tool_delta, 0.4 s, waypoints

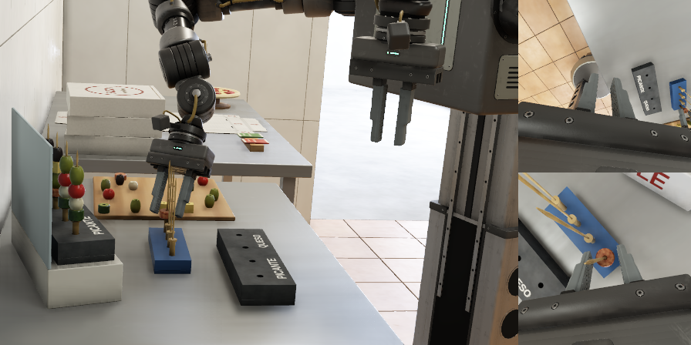R -133 421 1396, -17 87 -47, -94 0 33, 37. L 183 191 1038, 0 100 0, -91 0 42, 20. Camera 490, 2 24 97, 100 -7 0

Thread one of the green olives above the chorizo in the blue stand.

R480507467500500500500 L500500500
